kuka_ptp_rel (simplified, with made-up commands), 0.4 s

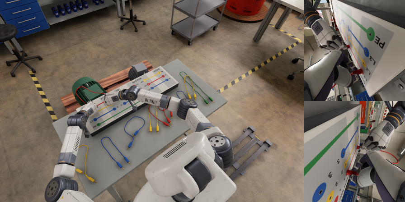R joints 59 25 -63 67 76 -29 -84, 755 -70 65, 80 3 -60, -1 100 3, 0, tips 14 37 123, 16 59 125, 7 45 63, -10 44 56, -22 42 51. L joints 59 23 -62 68 66 -34 -78, 755 65 67, 80 4 -60, 1 100 7, 0, tips 13 -36 123, 16 -57 125, 7 -45 63, -10 -43 56, -22 -42 50. Torso joints 707. Base. Camera 15 151 1043, 46 -37 -81, -60 -80 2

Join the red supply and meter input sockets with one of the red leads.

R: PTP_REL {A1 0.32, A2 0.78, A3 -0.22, A4 2.09, A5 -1.97, A6 -0.42, A7 2.88}
R: SET_thumb({thumb_x 2.0, thumb_y -1.0, thumb_z 0.6})
L: PTP_REL {A1 0.70, A2 0.77, A3 -0.47, A4 2.05, A5 -1.26, A6 -0.74, A7 2.56}
L: GRIP(0.0)
